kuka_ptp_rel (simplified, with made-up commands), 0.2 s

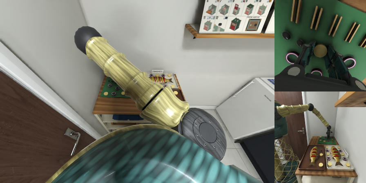R joints 106 -8 -29 78 49 -41 -2, 847 -376 33, 1 0 -100, -65 -76 -1, 40. Torso joints 826. Base. Head -40 51. Camera 109 -50 790, 49 -41 -77, -65 -76 0

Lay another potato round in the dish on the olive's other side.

PTP_REL {A1 1.48, A2 -0.13, A3 0.05, A4 1.41, A5 -0.30, A6 -0.12, A7 -0.34}
GRIP(38.5)
